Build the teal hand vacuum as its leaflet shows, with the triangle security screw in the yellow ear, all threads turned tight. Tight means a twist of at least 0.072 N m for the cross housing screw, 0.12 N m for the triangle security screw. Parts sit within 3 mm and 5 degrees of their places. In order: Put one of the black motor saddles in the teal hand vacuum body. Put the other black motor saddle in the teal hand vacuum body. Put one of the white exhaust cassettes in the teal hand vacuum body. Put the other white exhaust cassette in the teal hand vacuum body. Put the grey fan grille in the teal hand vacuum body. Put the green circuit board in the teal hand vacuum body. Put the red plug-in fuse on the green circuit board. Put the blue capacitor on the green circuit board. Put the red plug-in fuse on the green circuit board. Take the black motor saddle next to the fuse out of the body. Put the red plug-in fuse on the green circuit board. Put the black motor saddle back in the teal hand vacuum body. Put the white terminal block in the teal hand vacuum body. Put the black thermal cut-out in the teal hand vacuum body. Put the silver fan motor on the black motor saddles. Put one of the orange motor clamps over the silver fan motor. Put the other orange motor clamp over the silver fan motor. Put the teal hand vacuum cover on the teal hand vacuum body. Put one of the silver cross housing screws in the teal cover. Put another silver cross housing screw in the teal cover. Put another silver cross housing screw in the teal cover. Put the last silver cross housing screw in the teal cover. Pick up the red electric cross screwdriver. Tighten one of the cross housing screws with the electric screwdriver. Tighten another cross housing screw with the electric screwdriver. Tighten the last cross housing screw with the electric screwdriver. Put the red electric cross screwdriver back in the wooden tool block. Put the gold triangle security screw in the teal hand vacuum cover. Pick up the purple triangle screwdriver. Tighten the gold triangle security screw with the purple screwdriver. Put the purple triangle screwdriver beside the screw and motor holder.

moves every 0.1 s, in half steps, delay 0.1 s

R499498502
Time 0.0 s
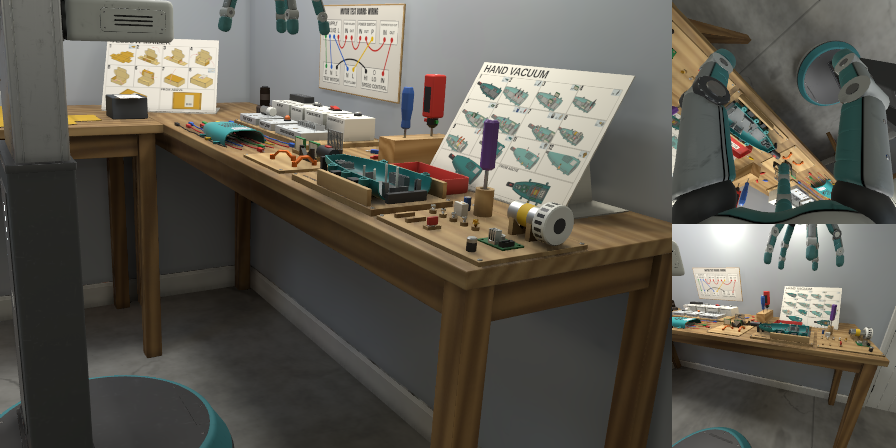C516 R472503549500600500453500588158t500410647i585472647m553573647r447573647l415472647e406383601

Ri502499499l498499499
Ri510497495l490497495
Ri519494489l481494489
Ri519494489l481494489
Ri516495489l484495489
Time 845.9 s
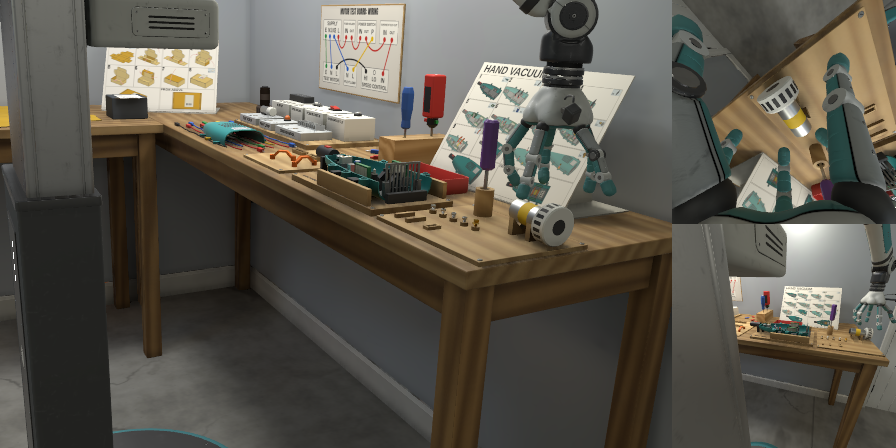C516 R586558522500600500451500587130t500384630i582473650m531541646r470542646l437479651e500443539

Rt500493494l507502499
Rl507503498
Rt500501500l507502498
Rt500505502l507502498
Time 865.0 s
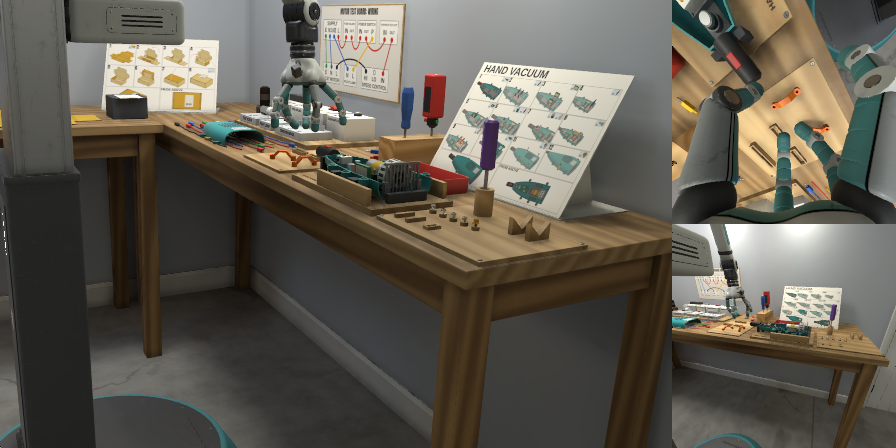C516 R483558664505599491450510586038t500461650i594470639m512517647r487517647l406469639e443406636

Rt500519496i509497496l490497495
Ri508497496l491497495
Ri507497496l493498496
R499500497i508497496l493498497
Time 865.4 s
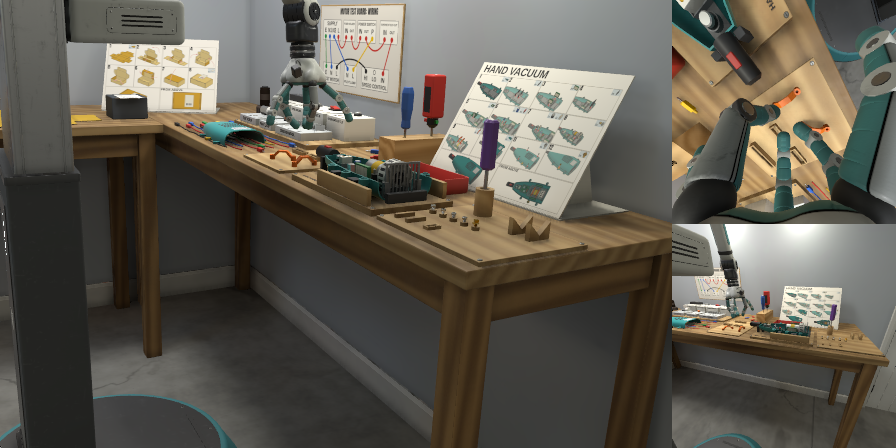C516 R483558664505599491450510586025t500479647i605466634m512516647r488516646l395466633e443406636

R499516497
R500532496l497499499
R503546495i502500499l498499499
R503552495i502499498l498499498
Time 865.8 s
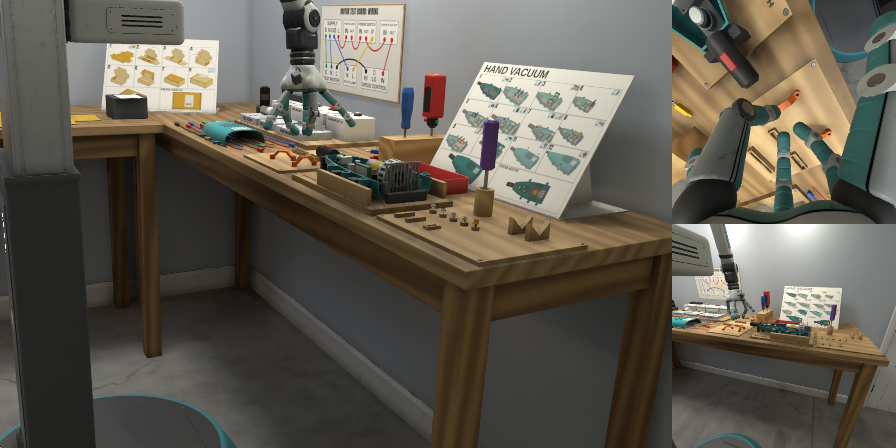C516 R483564664505599491450510586025t500479646i611464631m512516647r488516646l389464631e446410639

R501552494500498500500
R500544496
R500534496
R499524497
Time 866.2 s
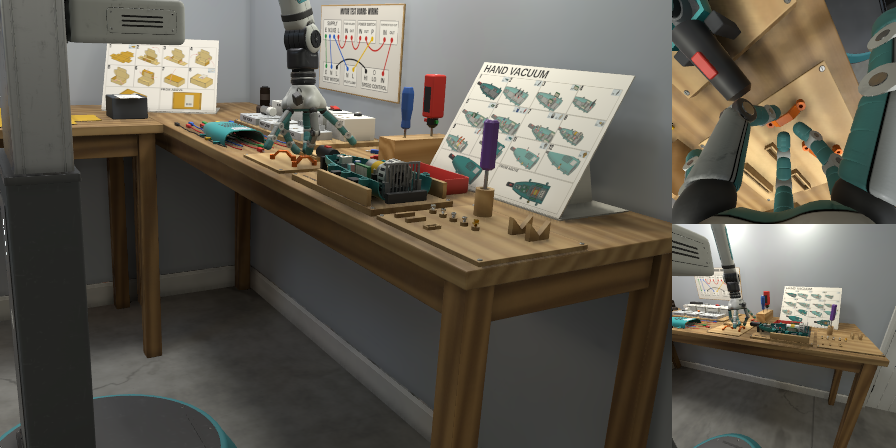C516 R483575663505599491449511586025t500479646i612463629m512516647r488516646l388464629e450418642

R499512497
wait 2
Rt500501500m499499500r501499500
Rt500505500m497496500r503496500
hold
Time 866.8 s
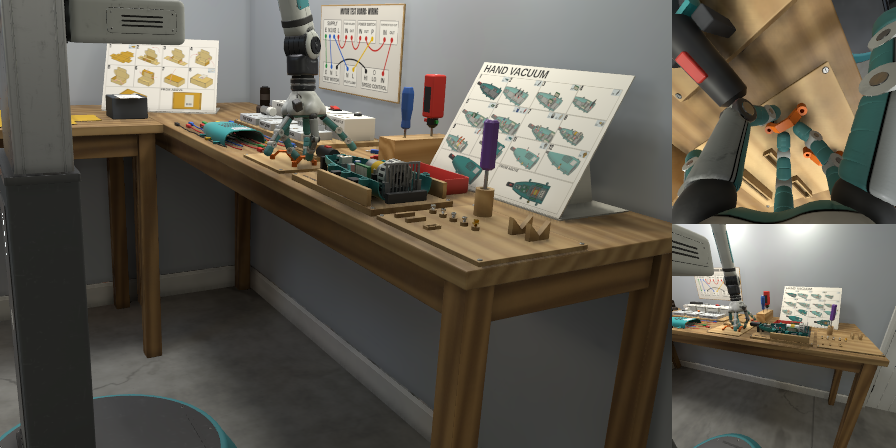C516 R483576663505599491449510586024t500480646i613463629m512516647r488516646l388463629e451419643

Rt500505500m497496500r503496500
Rt500505500m497496500r503496500
Rt500505500m497496500r503496500
Rt500501500m497495500r504496500
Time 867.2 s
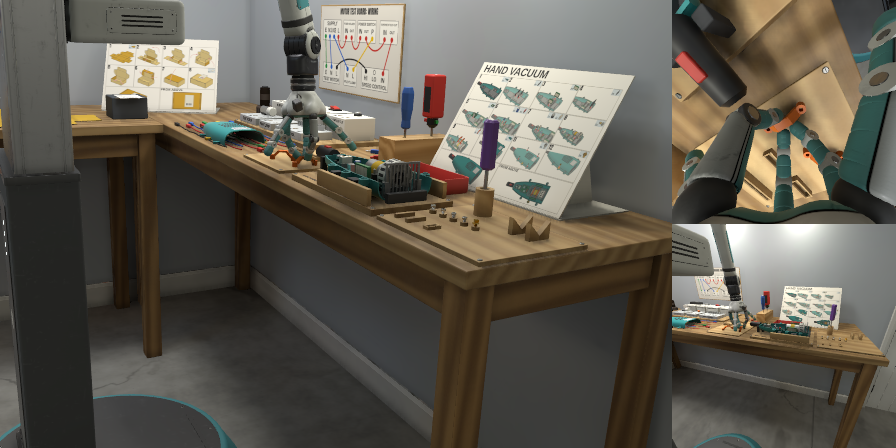C516 R483576663505599491449510586014t500486647i613463629m509512647r491512647l388463629e451419643

Rt500503498i500501501m498497498r502498498
Rt500508495i498501502m496494495r504494495l502501502
R499500497t500514492i495502505m494492493r505492493l505502504
R499496497t500514492i494502505m494491493r505491494l506502505
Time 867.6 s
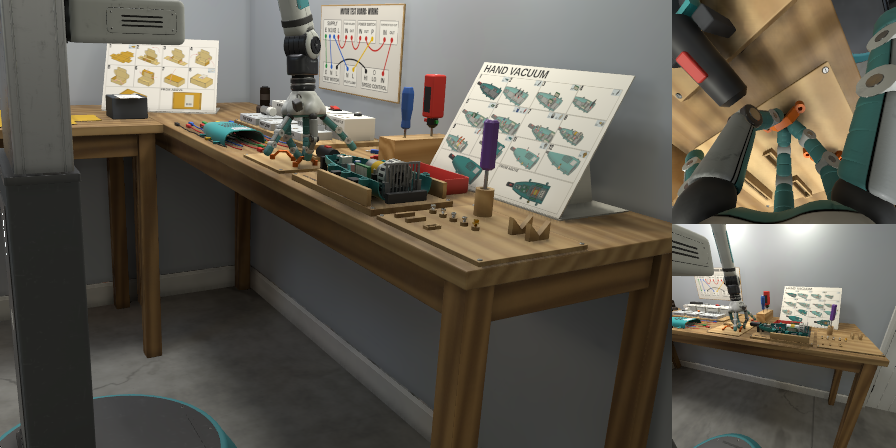C516 R483576663505599491449510586010t500486647i612464630m507510647r493510646l388464630e451419643

R499478497i494502505l506502505
R502460492i494502505m495490494l506502505
R512448477i494502505l506502504
R521444459498502499500i494502504l506502504
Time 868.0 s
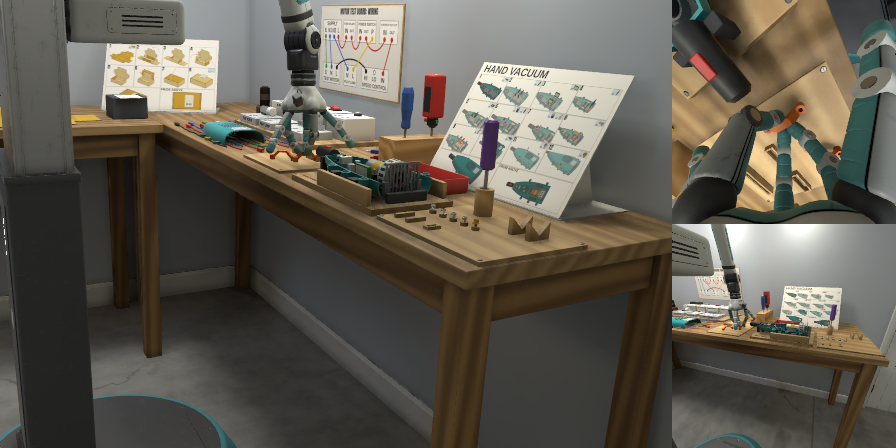C516 R484571662505599491449510586009t500487646i605466636m507510646r493510646l395466636e449414639

R536446438i494502504l506502504
R548454419497500498500i494502504l506502504
R555462407i493502504m496490494r504491495l505502503
R557470404497500498500i493502504l506502503
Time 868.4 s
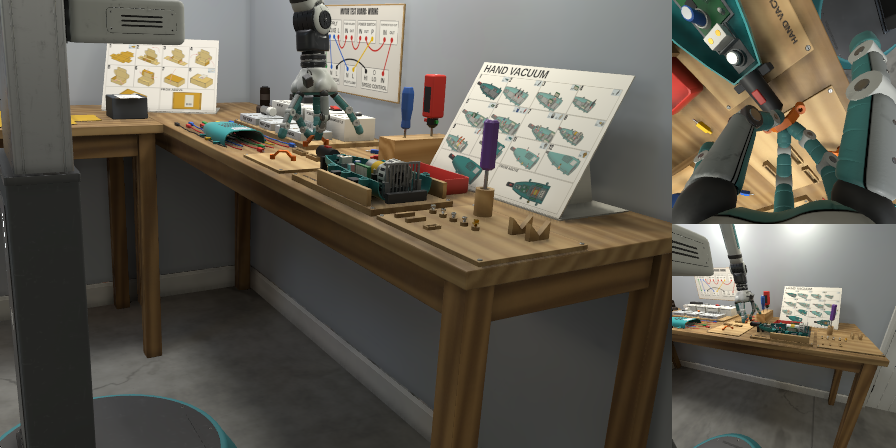C516 R493560648506599490450512586009t500487646i598468640m507510646r493510646l402468640e450406627

R559476400495502497500l505501503
R560482398i495502502
R560486398497502498500i496501502l503501502
R558490397495500497500l504501502
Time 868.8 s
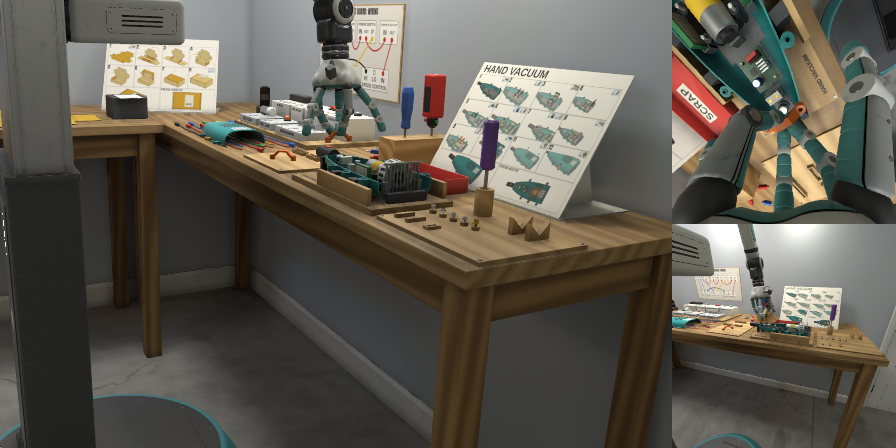C516 R506556626507599488451514586009t500487646i591470644m507510646r493510646l407470643e455405614

R558496402495500497500
R554500409495502497500
R548504419
R541508429
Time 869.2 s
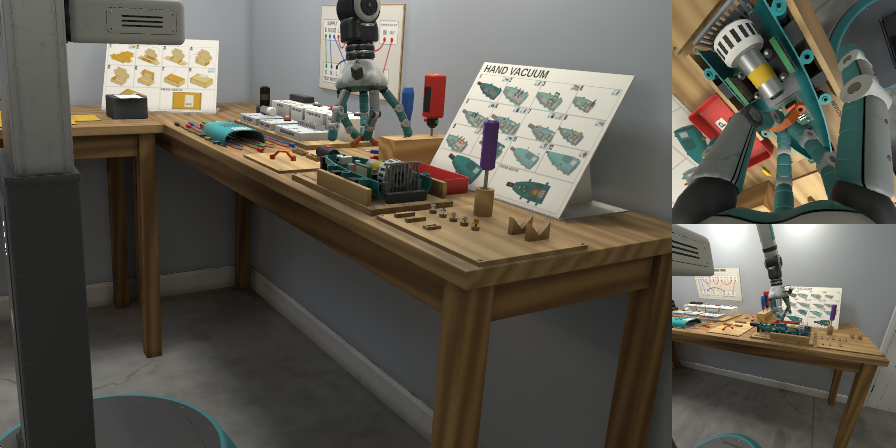C516 R518555605509598485452518586009t500487646i590471645m507510646r493510646l410471645e460408604

R534510441497500498500
R527514453t500513492m497490494r503490495
R517516468
R510518480
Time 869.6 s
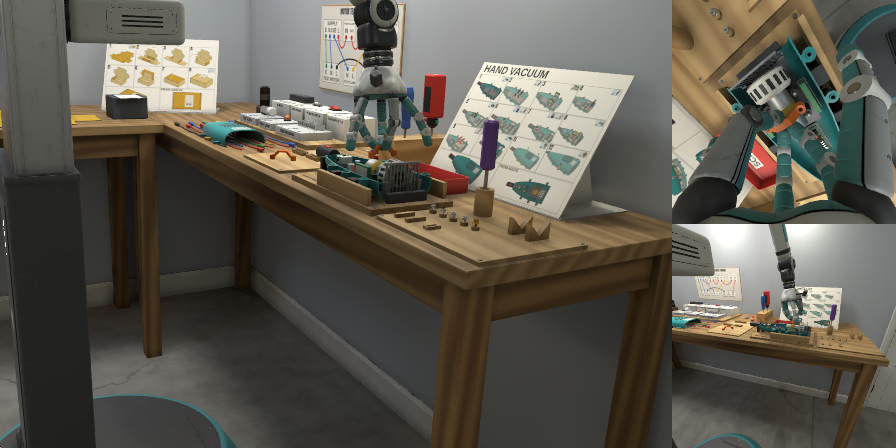C516 R526558593509598483452519586009t500487646i589471645m507510646r493510646l411471645e464412599

R505510491
hold
R498498499
hold
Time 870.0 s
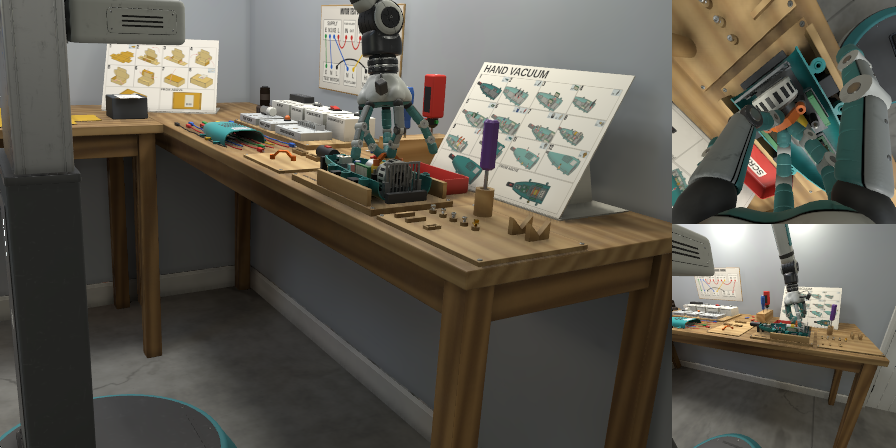C516 R527560592510598483452519585009t500487646i589471645m507510646r493510646l411471645e465413598

hold
R495500504496500500500
R493502507494500499500
R494504506
R496504500498500499500
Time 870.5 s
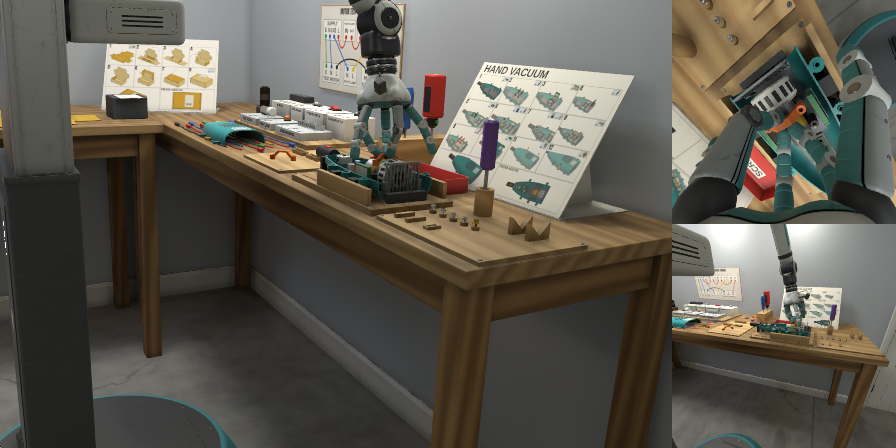C516 R526561593510598480452522585009t500487646i589471645m507510646r493510646l411471645e465414600

R497504498
R498504499
R500504500m498489495r502490495
R498504499
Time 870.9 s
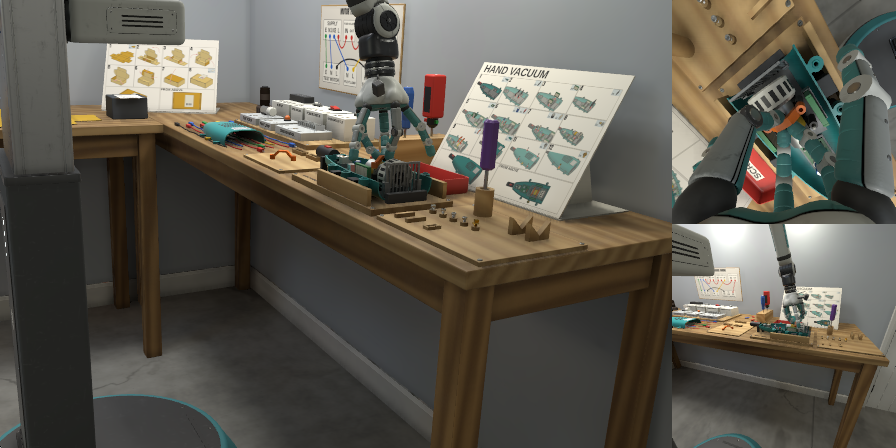C516 R526562592510597480452523585009t500487646i589471645m507510646r493510646l411471645e466414600

hold
hold
hold
hold
hold
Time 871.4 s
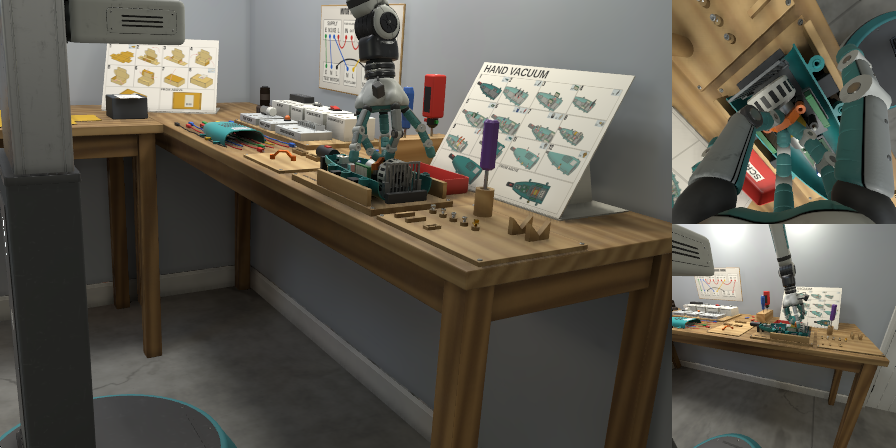C516 R526563592510597480452523585009t500487646i589471645m507510646r492510646l411471645e466415600

R498500499497500501500
R499500502496500502500
hold
R498502499
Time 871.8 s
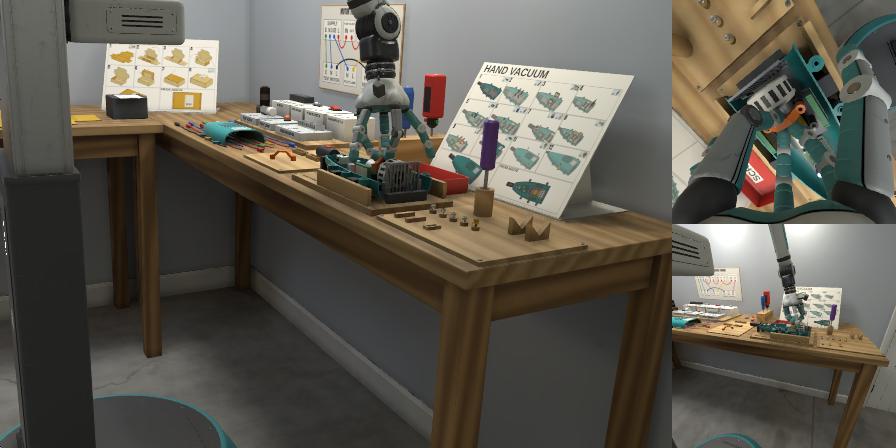C516 R526563593509597478452523584009t500487646i589471645m507509646r493509646l411471645e466415601

hold
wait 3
Rt500514491m498491495r501491496
hold
hold
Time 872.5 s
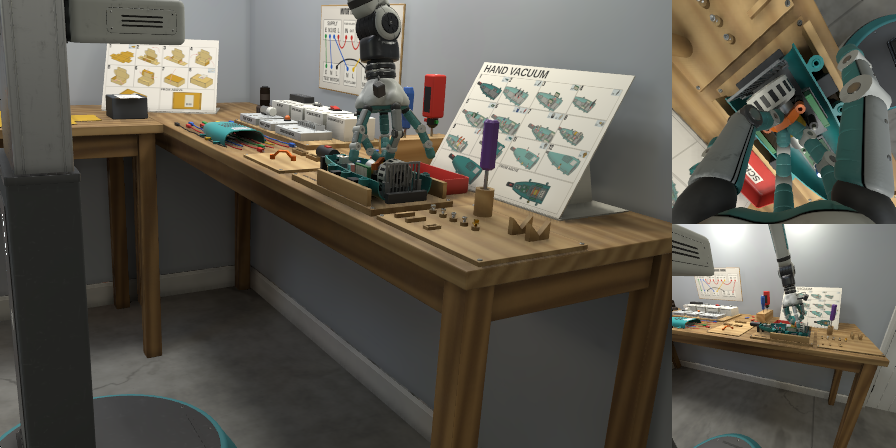C516 R526563593509597478452523584009t500486646i589471645m507509646r492509646l411471645e466415601

hold
hold
hold
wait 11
R498498499
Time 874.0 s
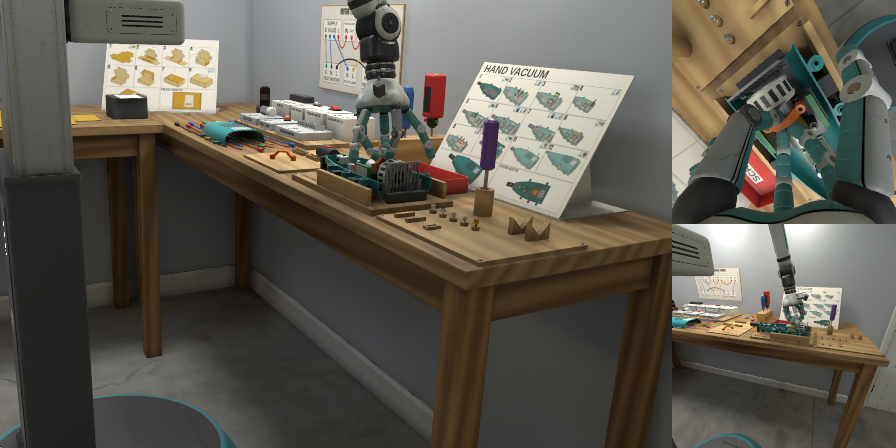C516 R526563593509597478452523584009t500486646i589471645m507509646r492509646l411471645e466415601

hold
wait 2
Rt500511494m499493497r501494497
Rt500503498m500498499r500498499
Rt500499500m500501500r500501500
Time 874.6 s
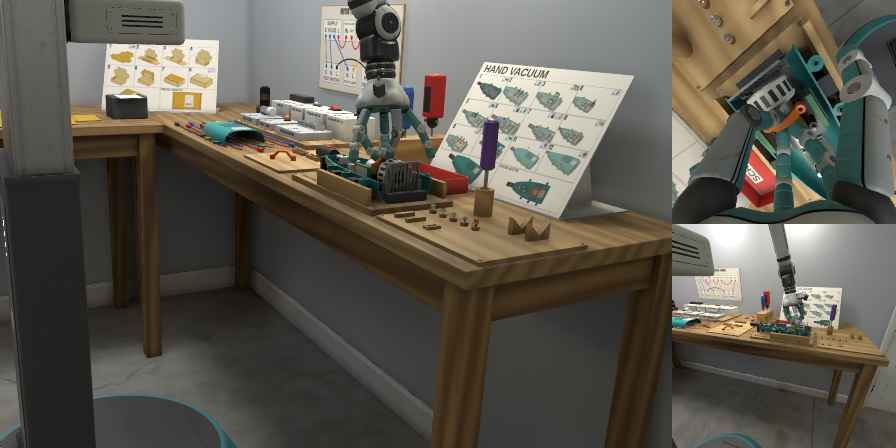C516 R526563593509597478452523584009t500486646i589471645m507510646r492509646l411471645e466415601

Rr499501500
Rt500499500m501501500
Rm501501500r499501500
Rt500498500m502502500r498502500
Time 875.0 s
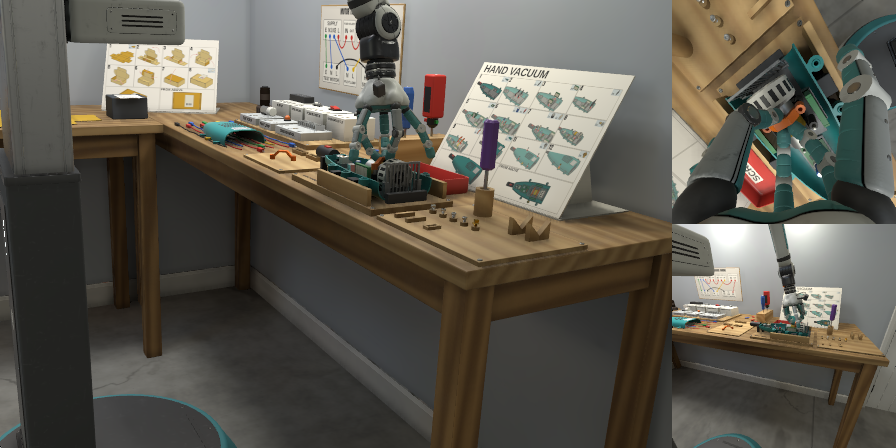C516 R526563593509597478452523584012t500484646i589471645m508511646r492511646l411471645e466415601

Rt500498499m503502500
Rm503502500r497503500
Rm502502500
R498498499m500501500r498502501
